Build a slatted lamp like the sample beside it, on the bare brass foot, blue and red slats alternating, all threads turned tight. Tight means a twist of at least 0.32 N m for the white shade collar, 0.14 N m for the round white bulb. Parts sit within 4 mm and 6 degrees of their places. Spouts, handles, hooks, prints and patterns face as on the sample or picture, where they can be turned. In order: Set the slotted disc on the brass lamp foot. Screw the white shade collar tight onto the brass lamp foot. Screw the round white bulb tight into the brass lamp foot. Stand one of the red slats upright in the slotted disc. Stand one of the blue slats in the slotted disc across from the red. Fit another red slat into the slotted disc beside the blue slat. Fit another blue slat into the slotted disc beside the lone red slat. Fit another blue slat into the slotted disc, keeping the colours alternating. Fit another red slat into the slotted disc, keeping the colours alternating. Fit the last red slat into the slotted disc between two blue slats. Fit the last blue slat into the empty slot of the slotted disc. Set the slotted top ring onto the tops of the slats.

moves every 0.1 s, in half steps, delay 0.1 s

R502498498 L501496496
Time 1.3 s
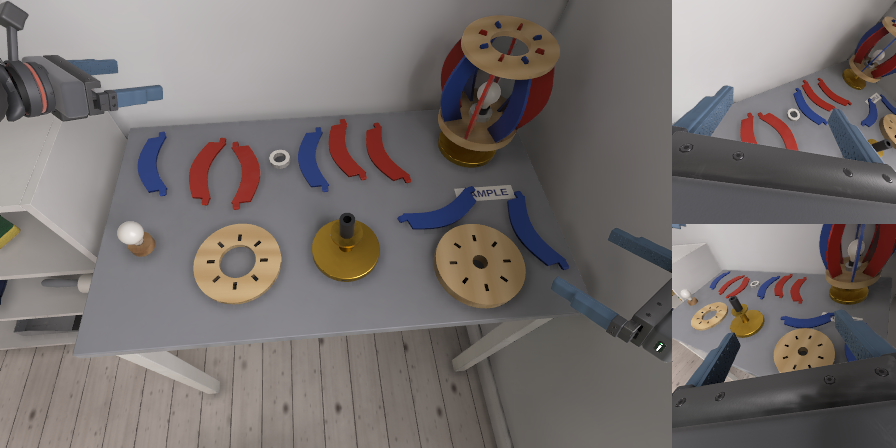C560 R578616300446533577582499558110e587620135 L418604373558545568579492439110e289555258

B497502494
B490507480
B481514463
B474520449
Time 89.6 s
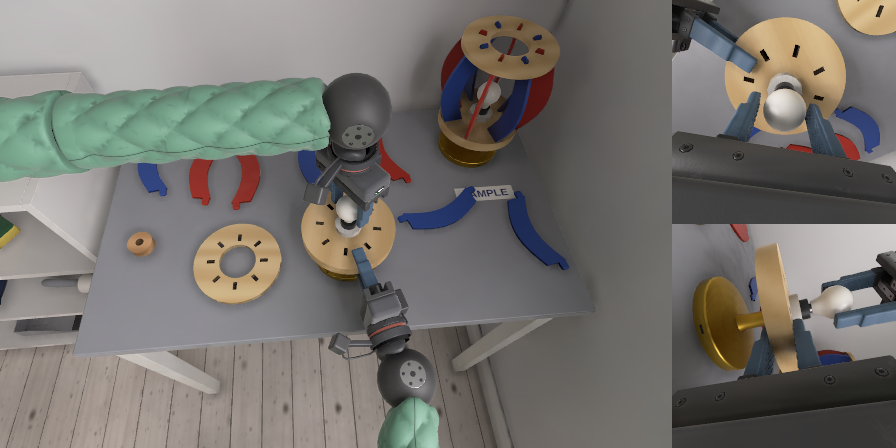C560 R506654320469500595500400500022e513642142 L502639332500600499428501570053e377583317

L501498497501396502500
L499498498501394502500
L501498497502398499500e512540470
L500498496502396499500
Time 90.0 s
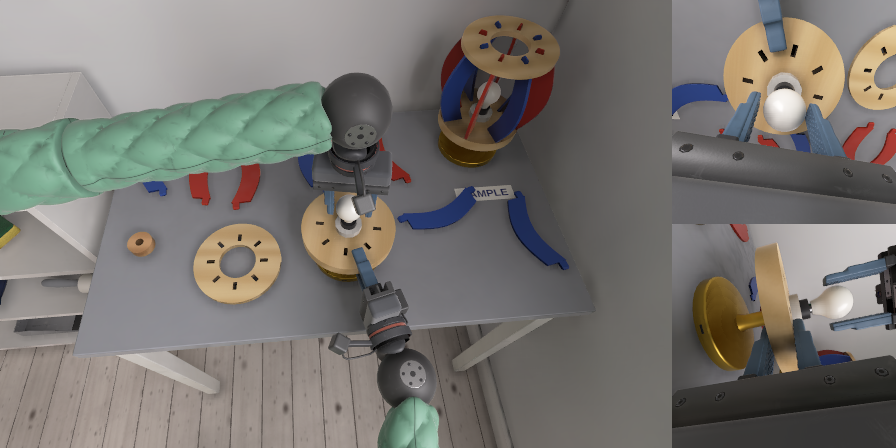C560 R506654320469500595500400500022e513642142 L502639332500600498400500500053e379592311

L501496497501396502500
L501498497501396502500
L499498498501396502500e523544460
L500498496501394502500
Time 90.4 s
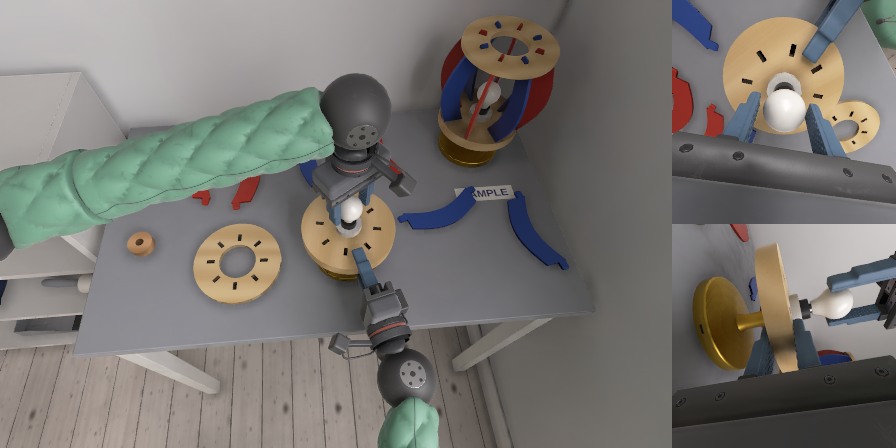C560 R506654320469500595500400500022e513642142 L503639332500600499427500431053e381601303

L501496497501418502500
L501498497500460500500
L499496498502490499500
hold
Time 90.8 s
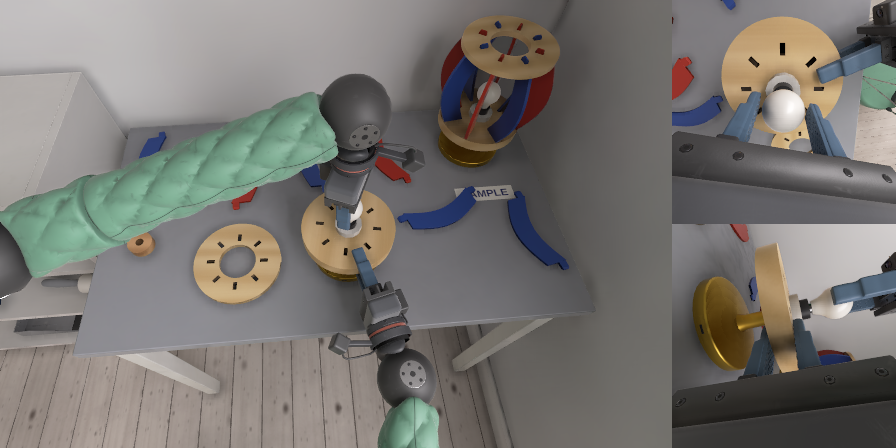C560 R506654320469500595500400500022e513642142 L502639332500600499467499406053e385609295

hold
hold
L501498497
L501500497
hold
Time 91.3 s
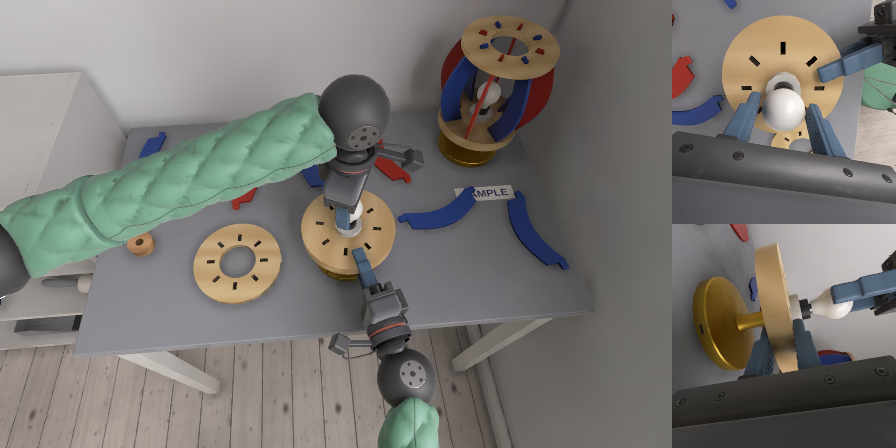C560 R506654320469500595500400500022e513642142 L502639332500600500467500406053e384609295

hold
hold
L501496497500500500497
L501496497500500500496
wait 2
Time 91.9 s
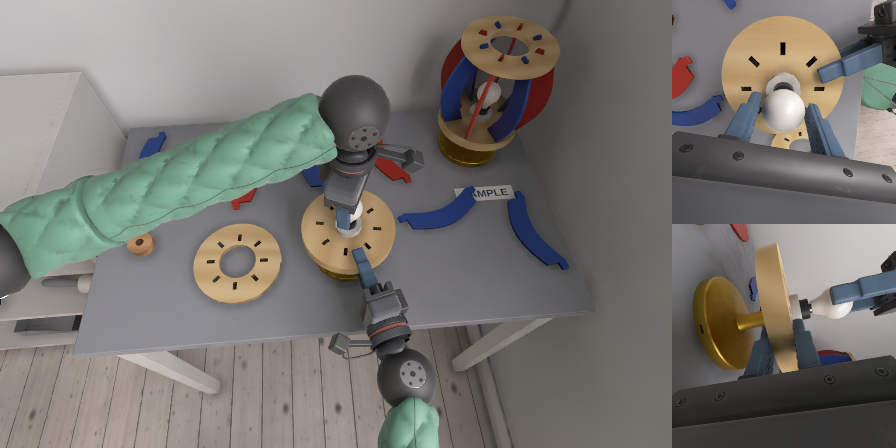C560 R506654320469500595500400500022e513642142 L502639332500600499467500406049e384609295

L501498497500500500497
hold
L501496497500500500497
hold
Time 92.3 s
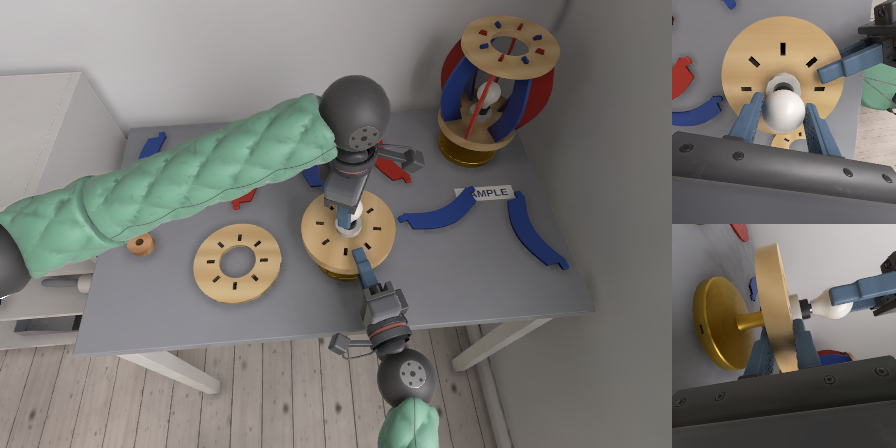C560 R506654320469500595500400500022e513642142 L502639332500600499467499406045e384609295

hold
hold
L501496497500522500500
L501496497500564500500e491464536
L501496497500592500500
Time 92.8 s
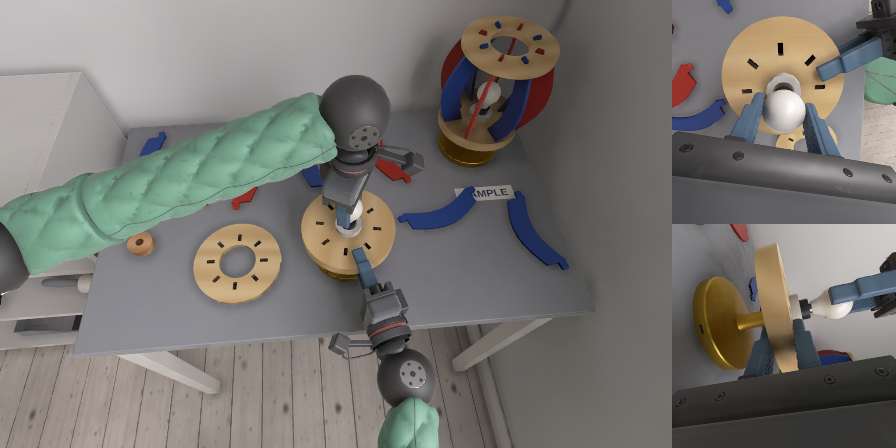C560 R506654320469500595500400500022e513642142 L503639332500600499456499410044e384608296

L501496497500604500500
L501496497502606499500
L501496497501602497500e491452542
L501496497499604498500
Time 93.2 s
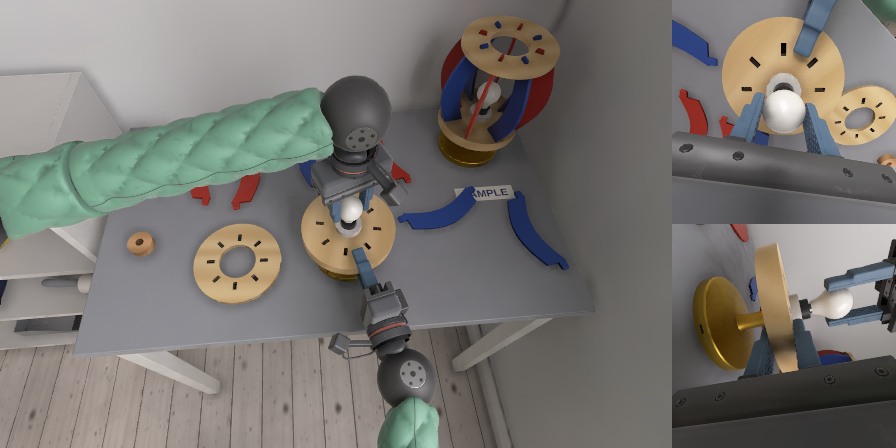C560 R506654320469500595500400500022e512641142 L502639332500600500406500465044e380599305

L501496497500606500500
L501496497500604500500
L501496497500606500500
L504496498500606500500
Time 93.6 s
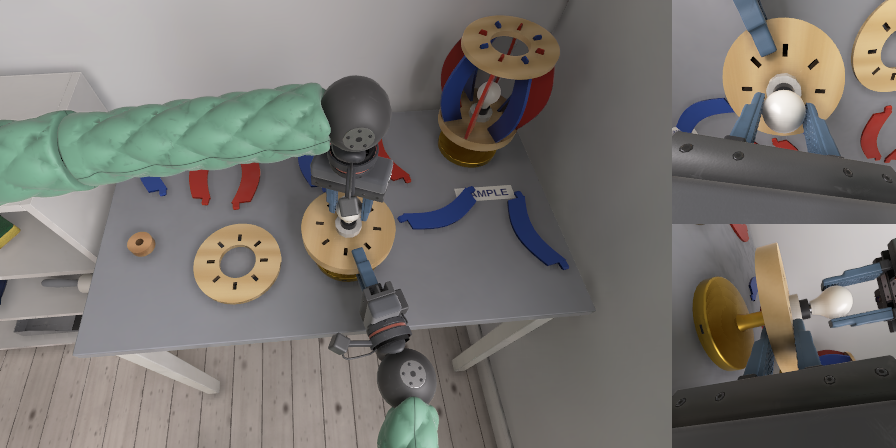C560 R506654320469500595500400500022e512641142 L502639332500600499408500540044e378589313

L503496496499606498500e504458531
L503496496499602498500
L503496496502604499500
L503496496502606499500
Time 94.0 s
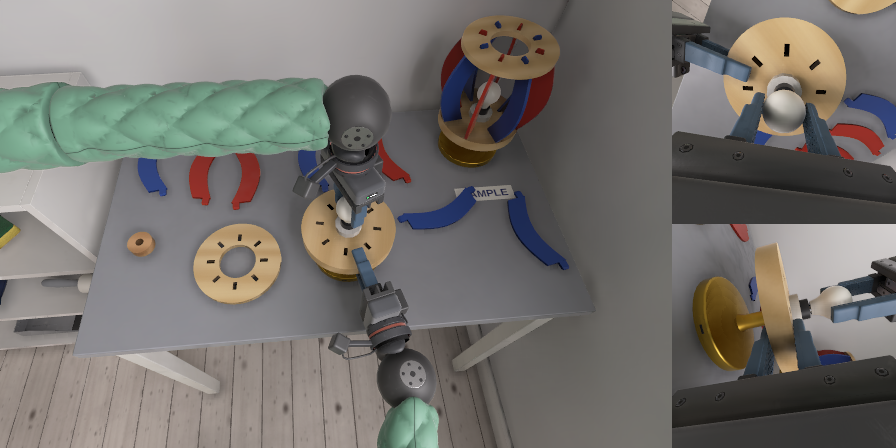C560 R506654320469500595500400500022e512642142 L502640332500600499462501592044e377580319

L503496496500602500500
L503496496500602500500
L503496496499604498500
L503496496499606498500e508466521
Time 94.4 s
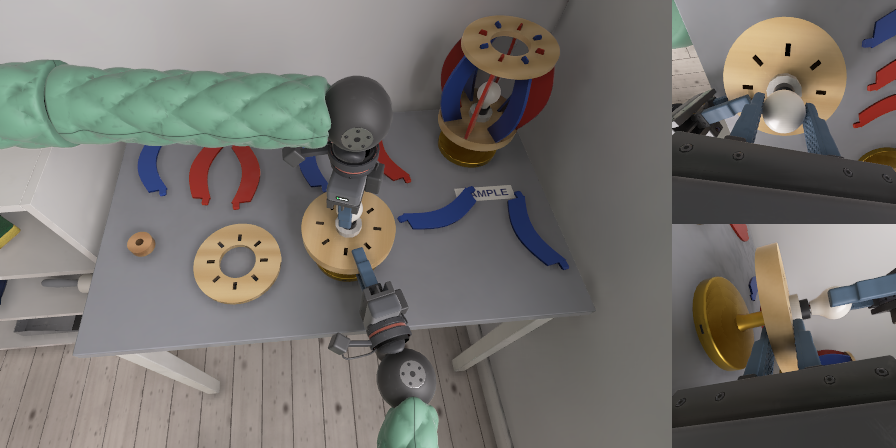C560 R506654320469500595500400500022e512642142 L502640332499600499536501593044e378573323

L503496496500606500500
L503496496502606499500
L502496495501604497500
L502496495499604498500
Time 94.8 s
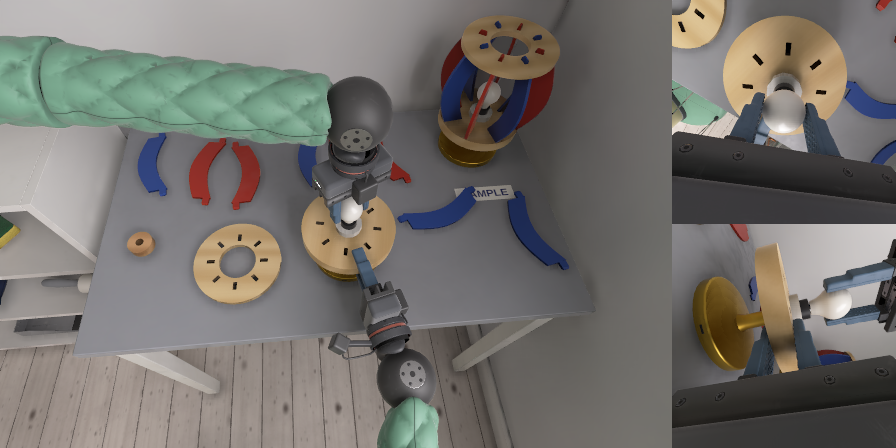C560 R506654320469500595500400500022e513642142 L502640333499600500591501542044e378566327

L502496495500606500500
L503496496499606498500e511470514
L503496496499604498500
L503496496499604498500
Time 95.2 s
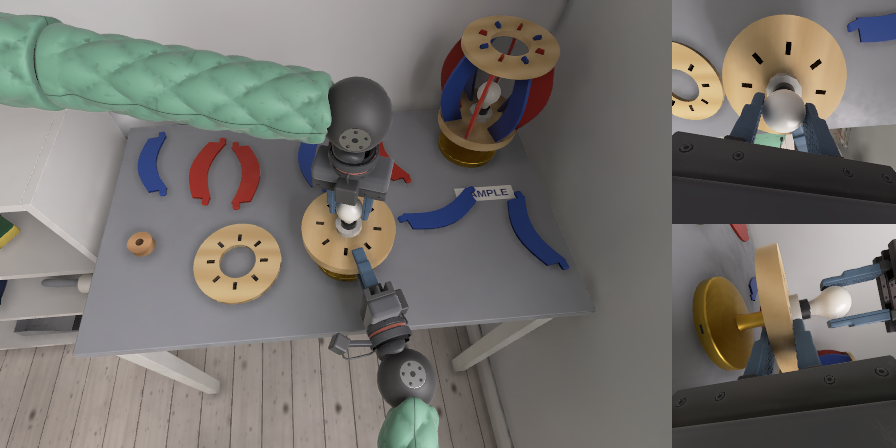C560 R506654320469500595500400500022e513642142 L502640332499600499594500466044e379560330

L503496496501604497500
L501496497501604497500
L501496497500604500500
L502496495500584500500
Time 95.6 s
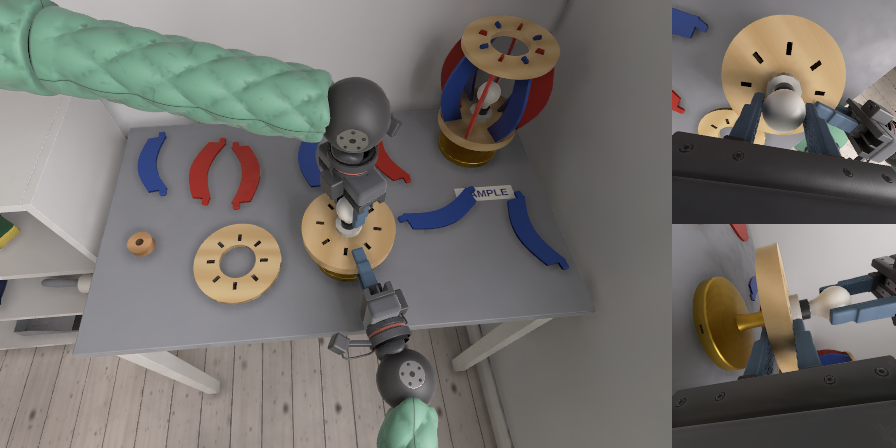C560 R506654320469500595500400500022e512642142 L502640333500600500545500411045e380555332

L503496496500540500500
L503496496500512500500
hold
hold
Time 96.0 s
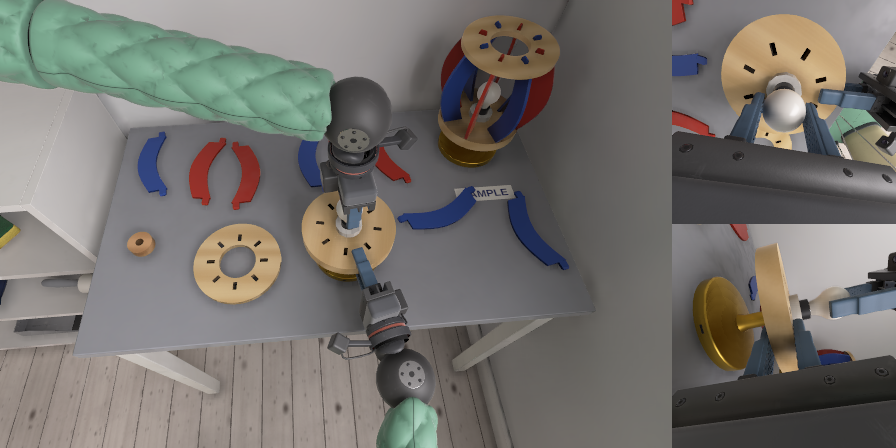C560 R506654320469500595500400500022e512642142 L502640333500600500519500402044e381553333

L502496495500500500509
hold
hold
hold
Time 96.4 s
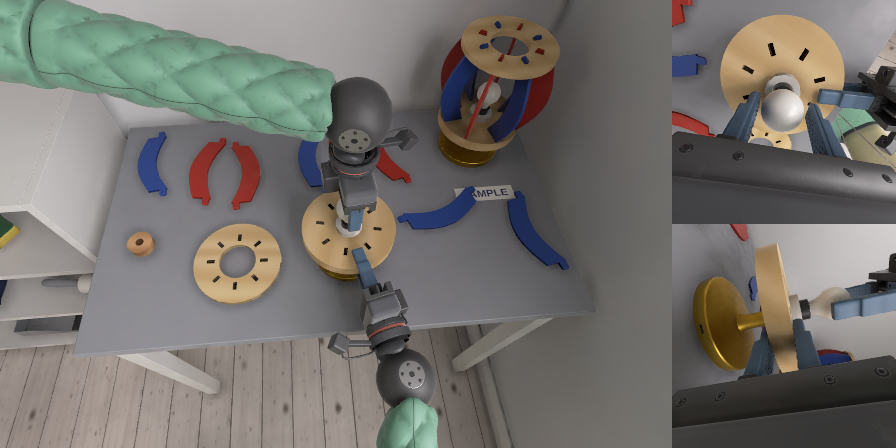C560 R506654320469500595500400500022e512642142 L503640332500600500519500402053e381553333

L499498498500478500500e504502500
L499498498500438500500
L501496497500410500500
L501496497500400500500
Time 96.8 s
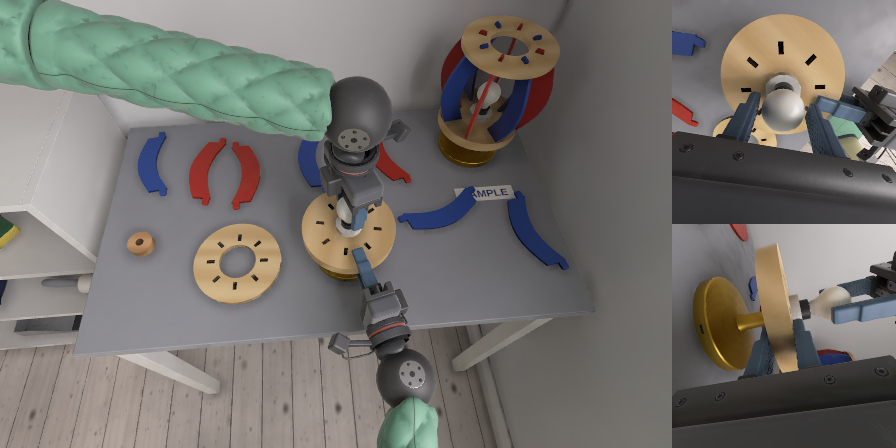C560 R506654320469500595500400500022e512642142 L502640332500600499546499411053e380553333

L501496497503398501500
L501498497501398502500
L501498497501398502500e504526489
L499498498500398500500
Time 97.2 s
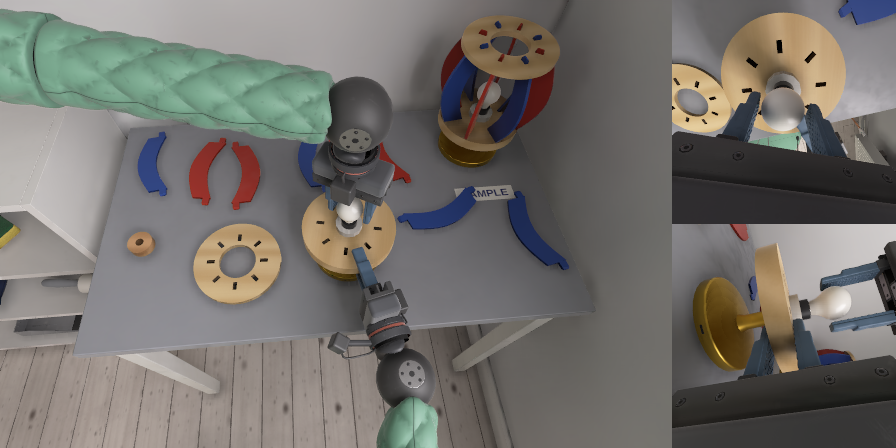C560 R506654320470500595500400500022e512642142 L503640332500600499594500466053e379559331

L501496497500398500500
L498498496501400502500
L501498497501398502500
L501498497501400502500
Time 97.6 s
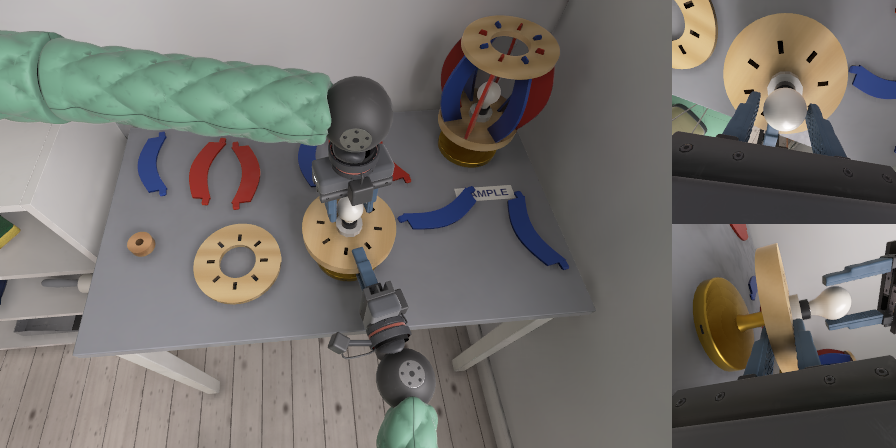C560 R506654320470500595500400500022e512642142 L502640332499600499592501539053e378565328

L501496497501396502500e505528487
L499496498501398502500
L499496498500420500500
L501498497500460500500
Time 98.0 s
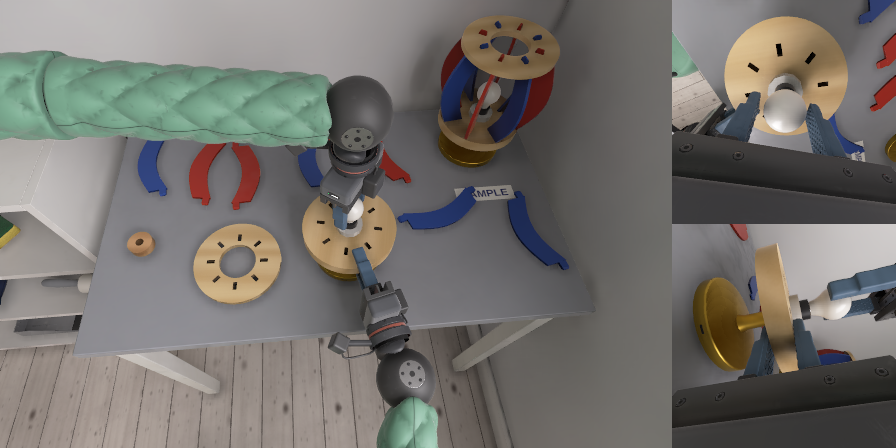C560 R506654320470500595500400500022e512642142 L502640332499600499542501591053e378571325

hold
hold
L501496497502500499500
hold
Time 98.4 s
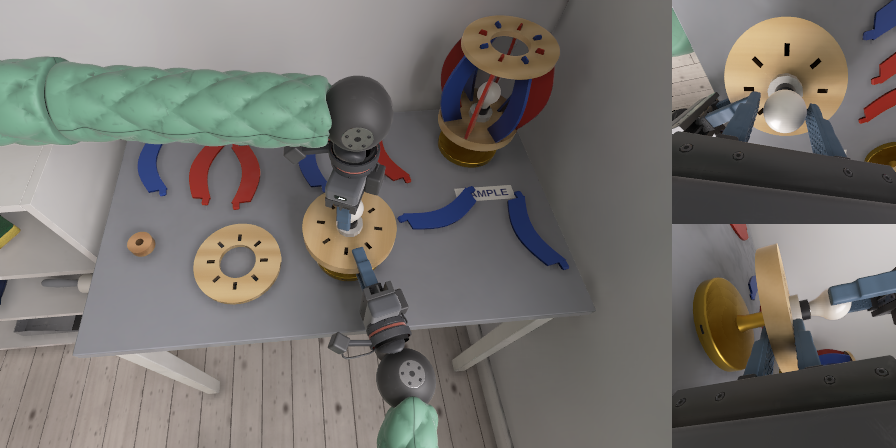C560 R506654320470500595500400500022e512642142 L503640332499600499533501594053e378573324

hold
hold
L500498496500500500497
hold
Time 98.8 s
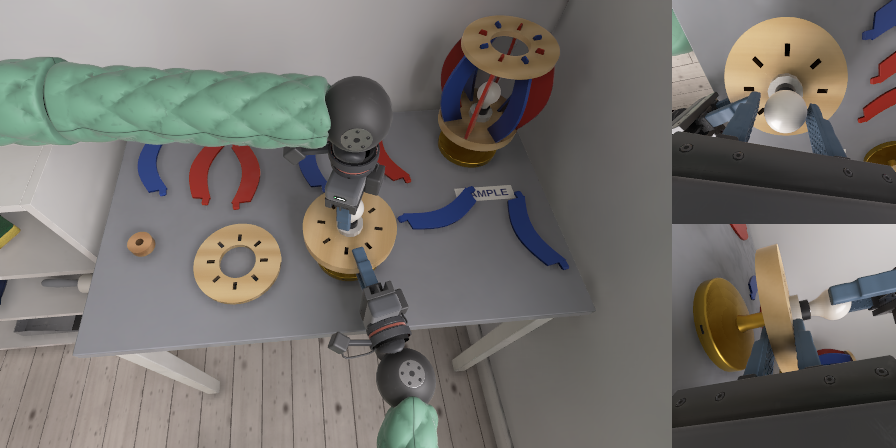C560 R506654320470500595500400500022e512642142 L503640332500600499533501594053e377573324

L501496497500500500497
hold
L500496496500500500497
hold
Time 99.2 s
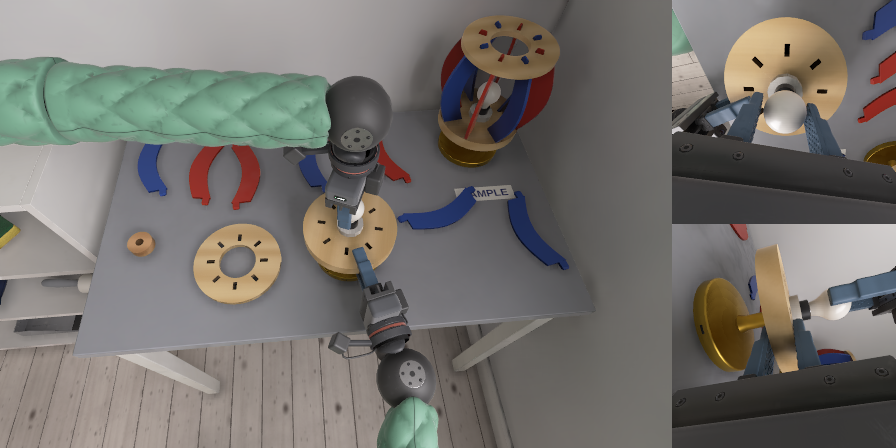C560 R506654320469500595500400500022e512642142 L503640333500600499533501594045e377573324

L500498496500500500497
hold
hold
hold
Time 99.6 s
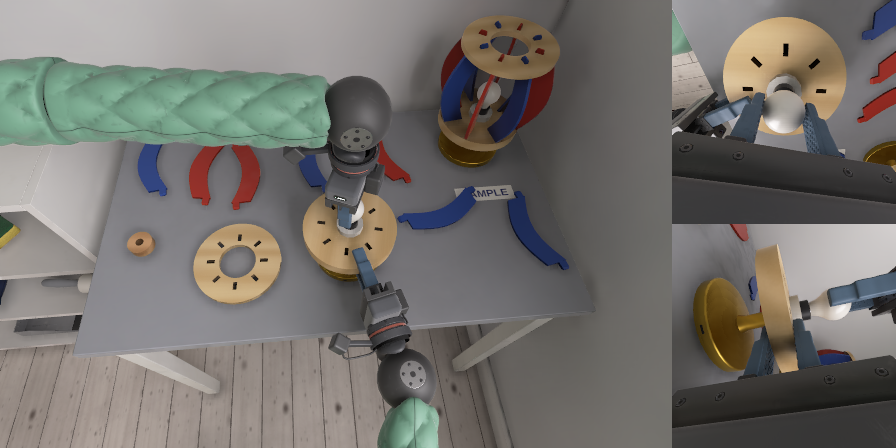C560 R506654320469500595500400500022e512642142 L503640333500600499533501594044e377573324

L500496496500516500500
L500498496500544500500
L500498496500564500500
L502498495500572500508
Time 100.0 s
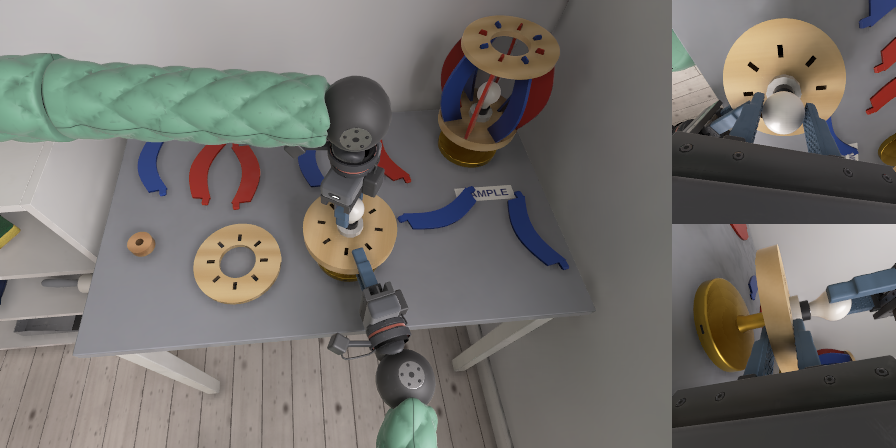C560 R506654320470500595500400500022e512642142 L502640333500600499550501587045e377572324

L501498493498560501500
L500496491498532501500
hold
hold
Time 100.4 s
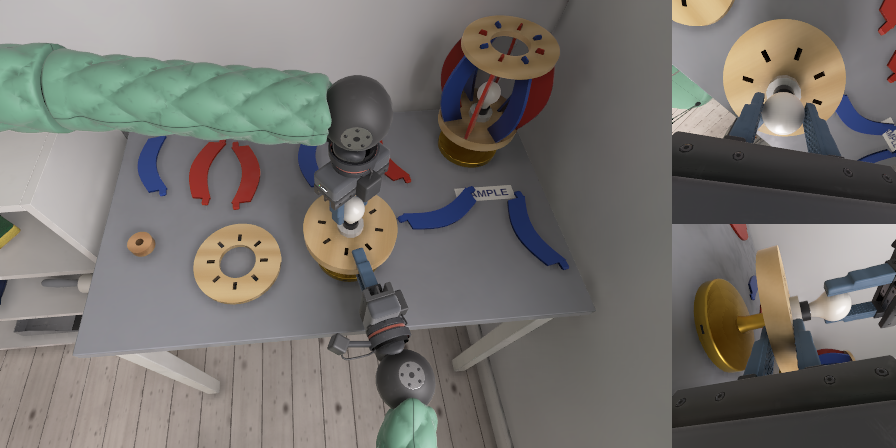C560 R506654320470500595500400500022e512642142 L503640333500600500575501566045e378569326

hold
hold
R499498498497498499516 L500498491500502500517
R499496498
hold
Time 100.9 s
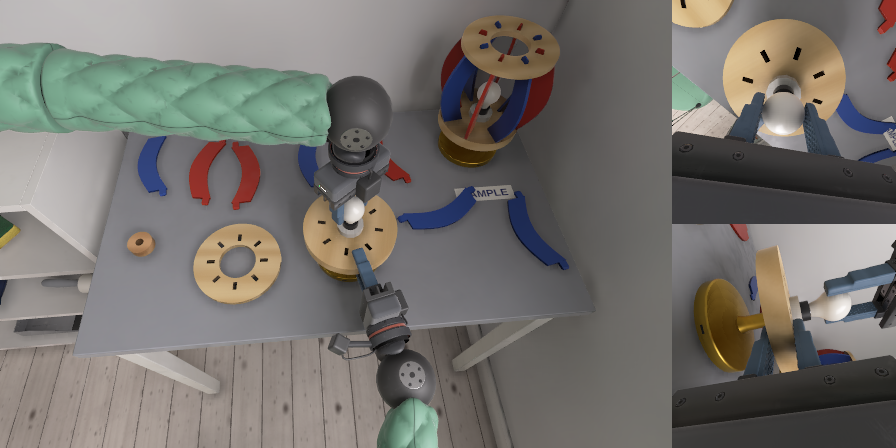C560 R506654320469500595500400500023e512642142 L503640333500600500575500566046e378568326

L500496496
hold
hold
hold
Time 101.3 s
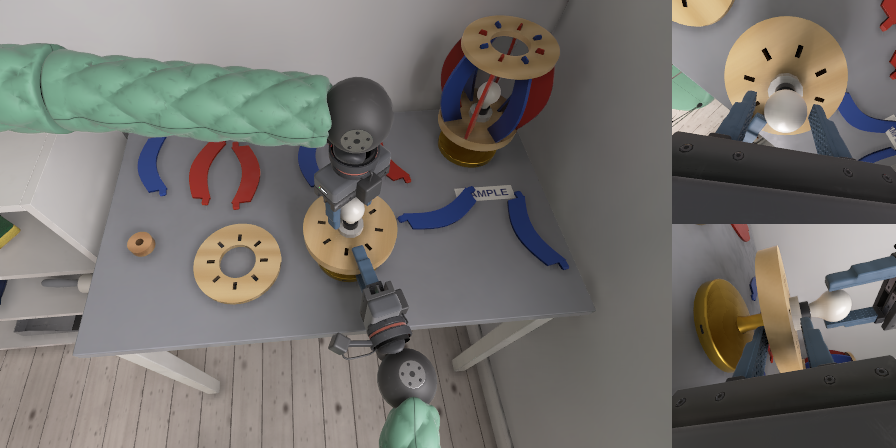C560 R506654320469501595499400501038e514642142 L503640332500600499576501565061e378568326

hold
R504496485 L499484498
R509496469 L499468498
R516494450 L502444499e506476513
